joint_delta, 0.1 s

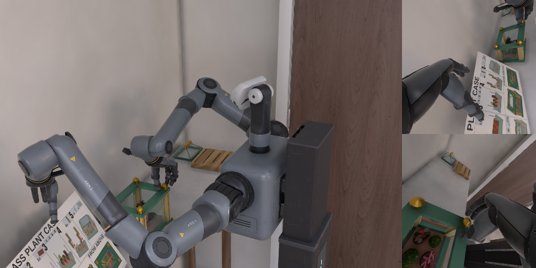R joints 116 31 -87 108 124 -110 -167, 407 13 172, -1 -1 -100, -14 -99 1, 37, tips 17 19 124, 26 73 125, 6 73 125, -13 40 66. L joints 13 86 34 92 109 -103 -25, 449 500 334, 1 -1 -100, -76 64 -1, 96, tips 17 13 122, 29 -106 123, 6 -107 125, -18 -107 121. Torso joints 573. Camera -451 1290 1015, 44 -81 -39, -88 -47 -3

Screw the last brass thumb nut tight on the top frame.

R496528501527497502499499t500501500i500500500m500500500r500500500 L499500501502500500502500
